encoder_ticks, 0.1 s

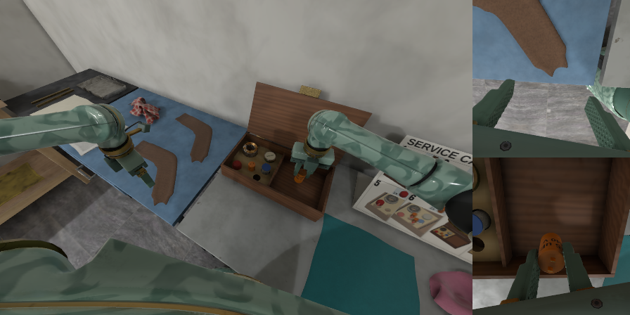R joints 72 28 -77 91 106 -113 101, 487 -126 135, -1 -2 -100, -5 -100 2, 28. L joints 69 86 -79 130 107 -96 48, 324 379 174, 0 1 -100, -43 -90 -1, 88. Torso joints 359. Base. Head 14 52. Camera 132 19 610, 60 16 -78, 25 -97 0
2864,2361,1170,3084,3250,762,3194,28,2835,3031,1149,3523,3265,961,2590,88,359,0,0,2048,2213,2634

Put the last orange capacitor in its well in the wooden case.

2873,2259,1166,3014,3245,746,3227,0,2836,3032,1150,3524,3267,961,2589,88,359,0,0,2048,2213,2633
